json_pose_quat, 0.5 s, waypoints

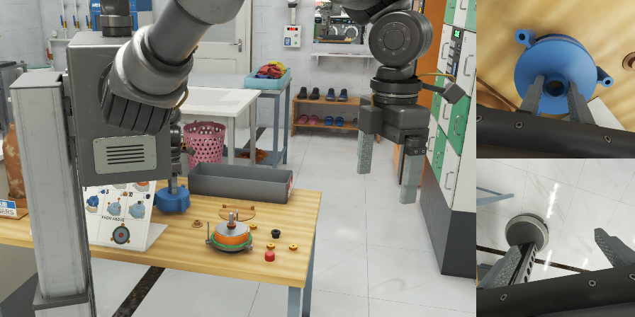R 416 -477 506, 0 0 -100, 0 -100 0, 110. L 219 554 87, 0 0 -100, 12 -99 0, 35. Base. Camera 30 -1045 765, 25 91 -33, 96 -26 1
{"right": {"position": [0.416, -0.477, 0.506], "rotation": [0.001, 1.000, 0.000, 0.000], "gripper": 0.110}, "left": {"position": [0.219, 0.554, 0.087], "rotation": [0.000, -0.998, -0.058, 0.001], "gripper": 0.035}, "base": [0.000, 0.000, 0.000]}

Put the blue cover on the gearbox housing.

{"right": {"position": [0.416, -0.478, 0.505], "rotation": [0.000, 1.000, 0.000, 0.000]}, "left": {"position": [0.293, 0.398, 0.187], "rotation": [0.002, -0.995, -0.097, 0.000], "gripper": 0.000}}
